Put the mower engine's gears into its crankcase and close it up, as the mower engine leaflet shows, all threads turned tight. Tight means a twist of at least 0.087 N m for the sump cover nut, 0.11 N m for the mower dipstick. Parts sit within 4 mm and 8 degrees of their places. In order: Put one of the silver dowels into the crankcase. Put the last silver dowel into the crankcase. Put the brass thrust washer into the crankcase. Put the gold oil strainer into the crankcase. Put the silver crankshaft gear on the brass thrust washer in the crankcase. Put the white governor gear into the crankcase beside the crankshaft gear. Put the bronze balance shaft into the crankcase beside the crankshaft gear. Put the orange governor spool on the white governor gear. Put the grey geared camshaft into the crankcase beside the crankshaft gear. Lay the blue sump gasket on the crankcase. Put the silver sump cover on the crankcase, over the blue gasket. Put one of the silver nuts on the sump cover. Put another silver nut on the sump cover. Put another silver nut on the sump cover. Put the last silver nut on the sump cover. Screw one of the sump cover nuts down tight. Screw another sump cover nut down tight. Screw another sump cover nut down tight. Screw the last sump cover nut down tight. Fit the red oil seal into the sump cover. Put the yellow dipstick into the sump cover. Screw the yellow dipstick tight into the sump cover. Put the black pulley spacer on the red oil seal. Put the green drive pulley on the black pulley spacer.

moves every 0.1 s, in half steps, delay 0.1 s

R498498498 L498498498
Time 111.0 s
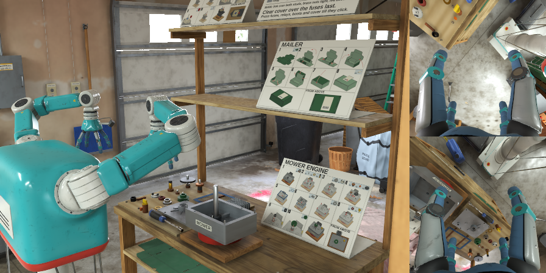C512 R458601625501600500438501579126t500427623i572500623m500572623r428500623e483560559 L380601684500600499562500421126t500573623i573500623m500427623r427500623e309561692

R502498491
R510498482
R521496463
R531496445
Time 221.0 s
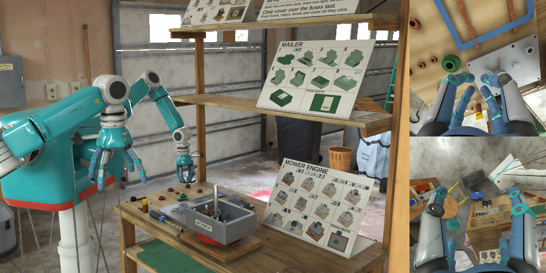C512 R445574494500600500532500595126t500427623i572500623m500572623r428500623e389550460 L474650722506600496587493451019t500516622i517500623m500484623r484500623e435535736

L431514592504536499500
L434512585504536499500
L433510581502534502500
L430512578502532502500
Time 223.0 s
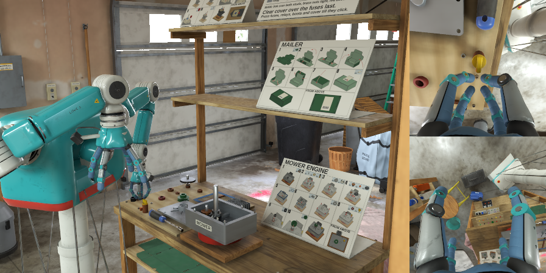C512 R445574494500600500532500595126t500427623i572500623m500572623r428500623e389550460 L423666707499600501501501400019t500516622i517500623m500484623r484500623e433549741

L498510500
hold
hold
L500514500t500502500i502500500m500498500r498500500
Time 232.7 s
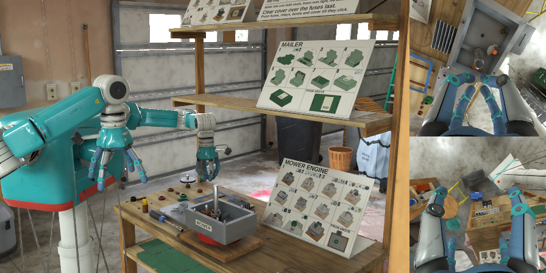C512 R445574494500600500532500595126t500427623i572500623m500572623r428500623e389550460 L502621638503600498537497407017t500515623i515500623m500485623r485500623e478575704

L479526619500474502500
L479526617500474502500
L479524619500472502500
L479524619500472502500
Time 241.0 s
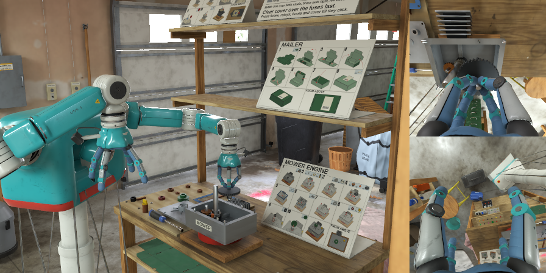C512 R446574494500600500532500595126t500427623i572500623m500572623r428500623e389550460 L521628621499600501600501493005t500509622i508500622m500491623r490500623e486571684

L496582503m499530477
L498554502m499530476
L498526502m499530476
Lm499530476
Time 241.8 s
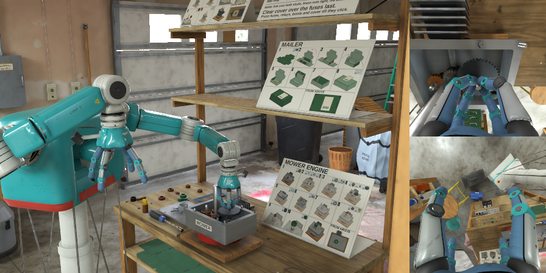C512 R446574494500600500532500595126t500427623i572500623m500572623r428500623e389550460 L521645622500600500600500493005t500509622i508500622m500491623r490500623e485581683

Lm499530476
L496494501m499530477
Lm498530477
Lm498530477
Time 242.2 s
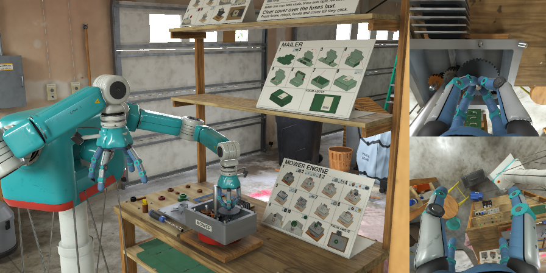C512 R446574494500600500532500595126t500427623i572500623m500572623r428500623e389550460 L521645622500600500600500493005t500509622i508500622m500491623r490500623e485581683

Li472499478m498530476
Li472499478m498530476
L498500500498500500500i472499478m498530477
L498510502495500503500i472499478m498530477
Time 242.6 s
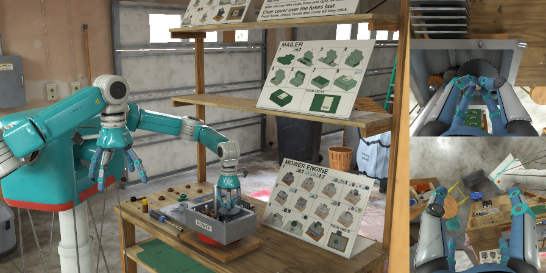C512 R446574494500600500532500595126t500427623i572500623m500572623r428500623e389550460 L521645622500600500600500493005t500509622i508500622m500491623r490500623e485581683

L498514502i472499478m498530477
L500508500i472499478m498530476r530499476
L498506500t499480486i472499478m498530476r530499476
L498508500t499480486i472499478m498530476r530499476
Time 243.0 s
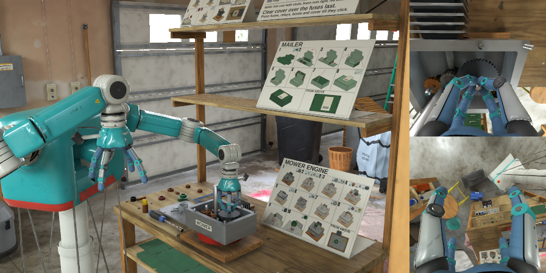C512 R446574494500600500532500595126t500427623i572500623m500572623r428500623e389550460 L521648622498600498600502493005t500509622i508500622m500491623r490500623e484583684

L498508500t499480486i472499478m498530477r530499476
L498506500t499480486i472499478m498530477r530499476
L498504500t499480486i472499478m498530477r530499476
Lt499480486i472499478m498530476r530499476
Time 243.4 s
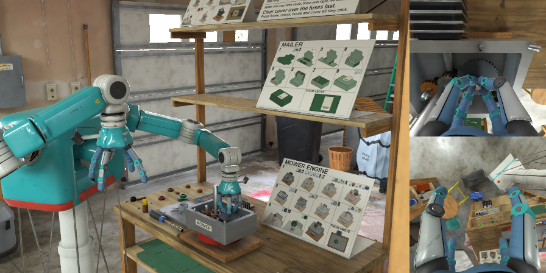C512 R446574494500600500532500595126t500427623i572500623m500572623r428500623e389550460 L521651622498600498600502493005t500509622i508500622m500491623r490500623e484584683

Lt499480486i472499478m498530476r530499476
Lt499480486i472499478m498530476r530499476
Lt499480486i472499478m498530477r530499476
L498498500t500489494i484500491m499517490r517500490
Lt500501500i499500500m500501500r501500500
L496496501t500502500i501500500m500499500r499500500
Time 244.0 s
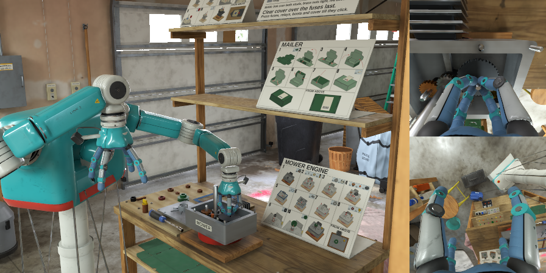C512 R445574494500600500532500595126t500427623i572500623m500572623r428500623e389550460 L521651622498600498600502493006t500510623i509500623m500490623r490500623e484584683

Lt500503500i502500500m500497500r497500500
Lt500503499i503500499m500497499r497500499
L498498500t500507499i509500499m500491499r493500499
Lt500515500i518500499m500484500r485500500
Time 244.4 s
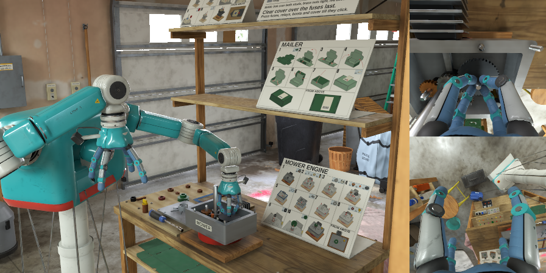C512 R446574494500600500532500595126t500427623i572500623m500572623r428500623e389550460 L521651622498600498600502493012t500513623i512500623m500488623r486500623e484584683

Li515500500
Lt500509501
hold
Li502500501
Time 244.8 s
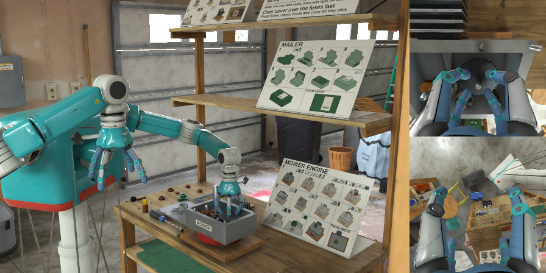C512 R446574494500600500532500595126t500427623i572500623m500572623r428500623e389550460 L521651622498600498600502493040t500527623i527500623m500473623r473500623e484584683

hold
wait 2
L498480500
L498450502
L501418504500494500500
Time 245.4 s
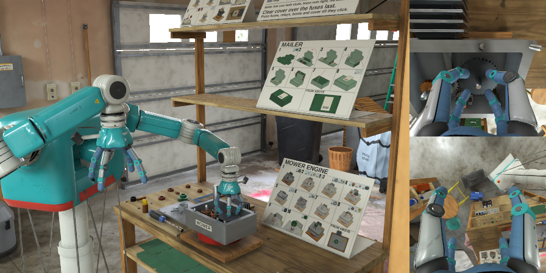C512 R446574494500600500532500595126t500427623i572500623m500572623r428500623e389550460 L521650622498600498600502493042t500528623i528500623m500472623r472500623e484584683

L501394506500486502500
L513392522500476502500
L530408549500466500500
L532448575500460500500
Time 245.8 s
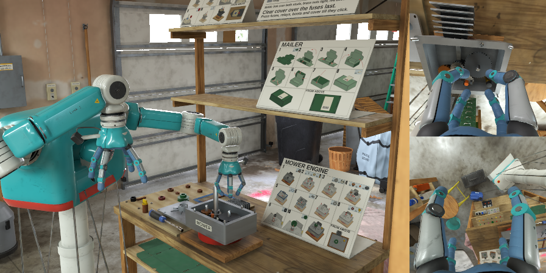C512 R445574494500600500532500595126t500427623i572500623m500572623r428500623e389550460 L522630624498600498600502503042t500528623i528500623m500472623r472500623e485574687

L514502599502454502500
L494540611502450502500
L482552610502448500500
L473556608502446500500
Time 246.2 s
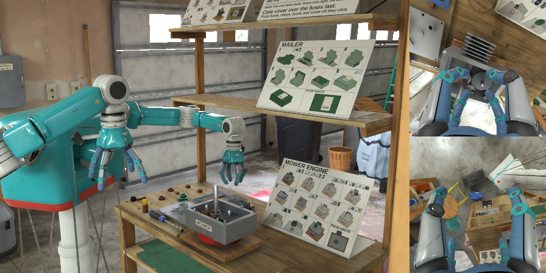C512 R446574494500600500532500595126t500427623i572500623m500572623r428500623e389550460 L526628644498600498593502537042t500528623i528500623m500472623r472500623e481571701

L469558606500444500500
L466558605500444500500
L466558603502444502500
L464560601502446502500
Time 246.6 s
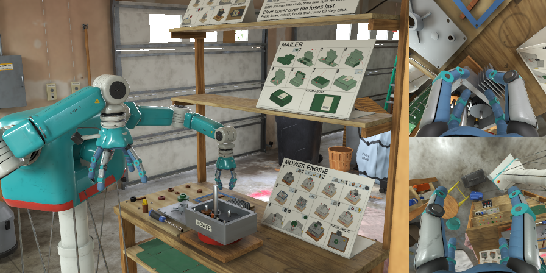C512 R445574494500600500532500595126t500427623i572500623m500572623r428500623e389550460 L519641667499600499569502572042t500528623i528500623m500472623r472500623e469573718

L462560604502446500500
L464560603500450500500
L464560601500454500500
L463558599502458500500
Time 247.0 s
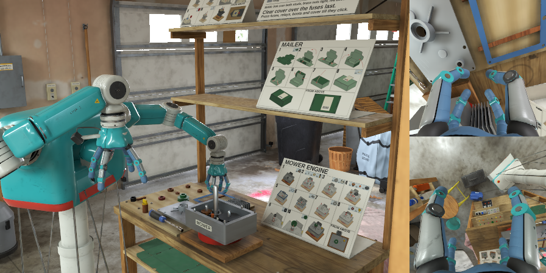C512 R445574494500600500532500595126t500427623i572500623m500572623r428500623e389550460 L511655690499600499535501593042t500528623i528500623m500472623r472500623e457572729

L466554595502466500500
L473550577500476500500
L481546547500486500500
L490534522500492500500
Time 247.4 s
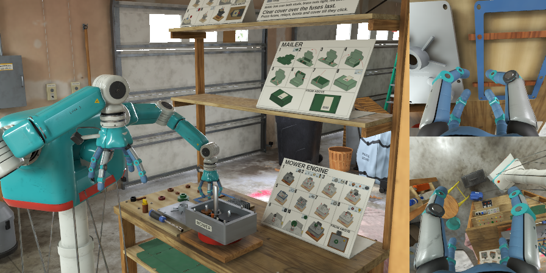C512 R445574494500600500532500595126t500427623i572500623m500572623r428500623e389550460 L503667710499600500510500600042t500528623i528500623m500472623r472500623e450572734

hold
L498500500
L498498500
hold
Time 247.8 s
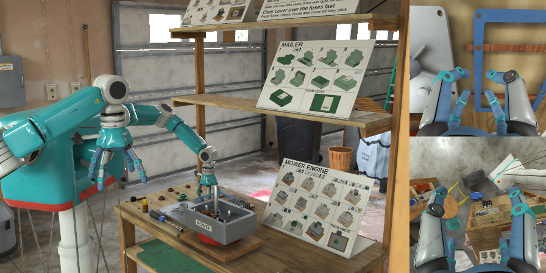C512 R445574494500600500532500595126t500427623i572500623m500572623r428500623e389550460 L502672713499600500506500600042t500528623i528500623m500472623r472500623e449574734

L500506500
L502520498502502498500
L502528498
L500528500
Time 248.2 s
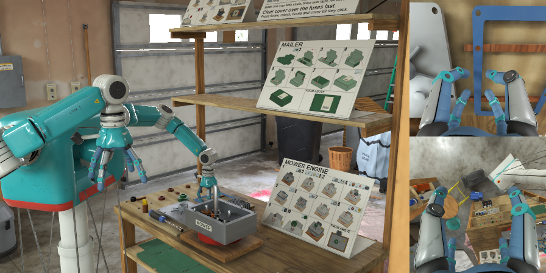C512 R445574494500600500532500595126t500427623i572500623m500572623r428500623e389550460 L502675712500600501507499600042t500528623i528500623m500472623r472500623e449576734

L498520502
hold
hold
hold
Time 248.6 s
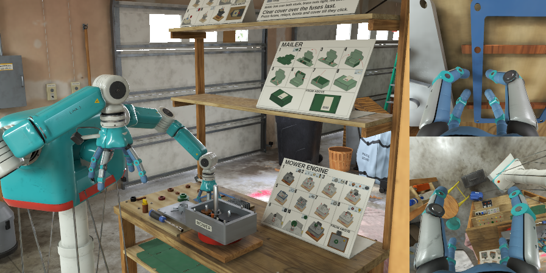C512 R445574494500600500532500595126t500427623i572500623m500572623r428500623e389550460 L502679713500600501507499600042t500528623i528500623m500472623r472500623e450579733

Lt500494500i494500500m500505500r506500500
hold
Lm500505500
Lt500494500i494500500m500505500r506500500
Lt500495500i494500500m500505500r506500500
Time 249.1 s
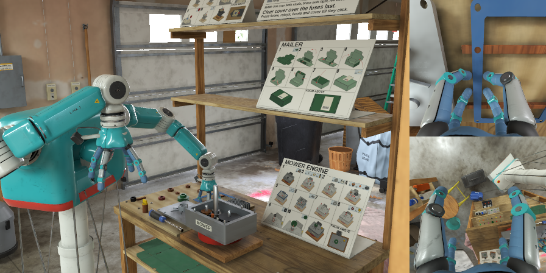C512 R445574494500600500532500595126t500427623i572500623m500572623r428500623e389550460 L502679713500600501507499600032t500522623i523500623m500477623r477500623e450579733

Lt500495500i494500500m500505500r506500500
Lt500496500m500506500r506500500
Lt500498499i497500499m500502499r502500499
Lt500495498i492500497m500507497r507500497
Lt500492496i487500494m500511494r512500494
Lt500490495i484500492m500514493r514500493
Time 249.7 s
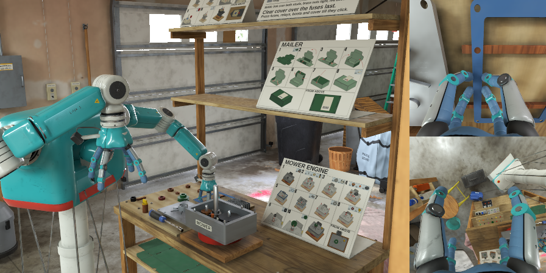C512 R445574494500600500532500595126t500427623i572500623m500572623r428500623e389550460 L502679713500600501507499600024t500518624i519500624m500481624r482500624e450579733

Lm500513494
L500480498t500492496m500511495r511500494
L500450500t500497499i496500498r504500498
L498418500i497500499m500503499
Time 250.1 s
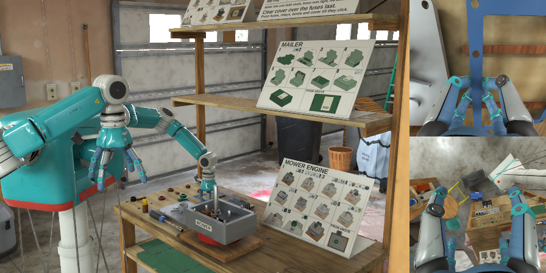C512 R445574494500600500532500595126t500427623i572500623m500572623r428500623e389550460 L502677712500600501507499600004t500509619i507500618m500491618r493500618e450578733

L498392500
L496378501t500497499m500504499r504500499
L498374500t500503504i505500505m500495505r494500505
L496374493t500501503i504500504m500497504r496500504
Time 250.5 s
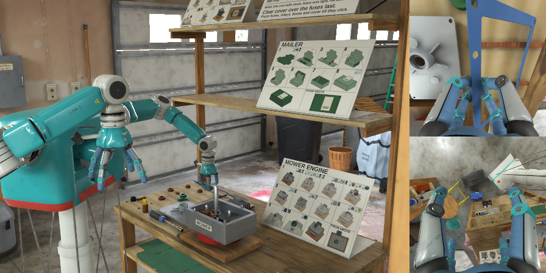C512 R445574494500600500532500595126t500427623i572500623m500572623r428500623e389550460 L502656713500600501507499600004t500509620i507500619m500491619r493500618e446563736

L496378478t500500503i502500504m500499504r498500504
L494394452t500496500i498500501m500503501r502500501
L494420420t500495500i496500500m500505500r504500500
L492448393t500495500i495500500m500506500r505500500
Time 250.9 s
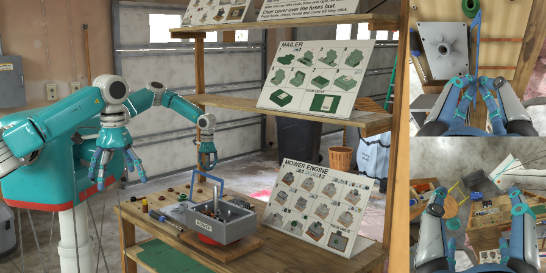C512 R445574494500600500532500595126t500427623i572500623m500572623r428500623e389550460 L502630707500600501507499600007t500509623i510500623m500489624r490500623e442548737

L493472385t500495500i495500500m500506500r505500500
L495488426i494500500m500506500r506500500e536528485
Lt500495498i494500497m500506497r506500497e513504493
Lt500490495i488500493m500512493r512500493
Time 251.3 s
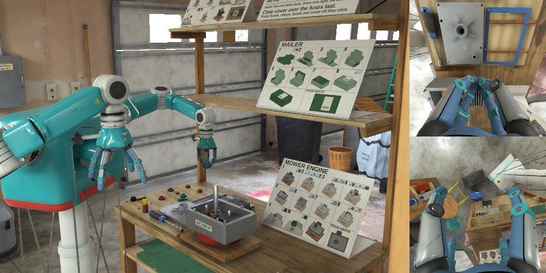C512 R446574494500600500532500595126t500427623i572500623m500572623r428500623e389550460 L501623686500600501507499600001t500507625i508500625m500492625r492500625e449554734

Lt500489494i486500492m500514492r514500492
Lt500493497i491500496m500509496r508500496
Lt500493497r508500496
L503502505t500495497i493500496m500507496r507500496
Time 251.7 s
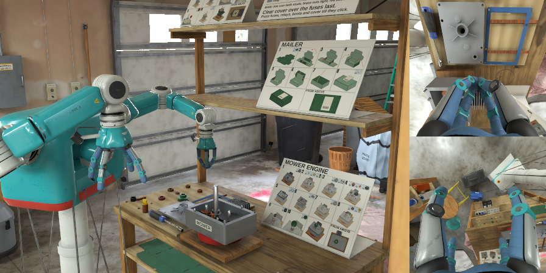C512 R445574494500600500532500595126t500427623i572500623m500572623r428500623e389550460 L501623686500600500507500600000t500506624i507500624m500493624r493500624e449553734

L510518520t500503498i501500498m500499498r498500498
L520538537t500514500i514500499m500486499r486500499
L533554552t500520499i521500499m500479499r480500499
L542566565502502498500t500518499r481500500
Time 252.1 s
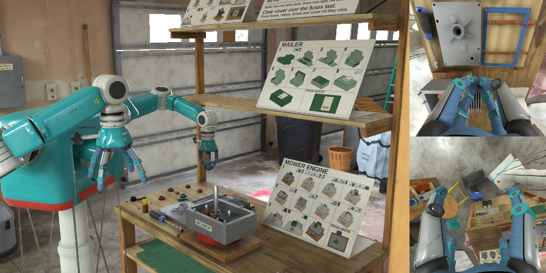C512 R445574494500600500532500595126t500427623i572500623m500572623r428500623e389550460 L503628690500600500507500600005t500509624i509500624m500491624r490500623e449555734

L543572571t500511499r488500500
L543570571501502496500i505500500
L543570571m500498500
L543572571503500495500
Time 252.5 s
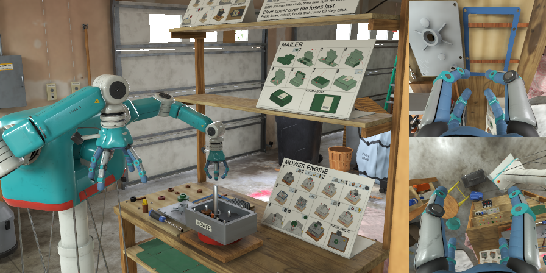C512 R445574494500600500532500595126t500427623i572500623m500572623r428500623e389550460 L513643705501600501508499600041t500527623i528500623m500473623r473500623e451563734

L545574570
L543572569502502498500
L542566565502502498500
L536558556
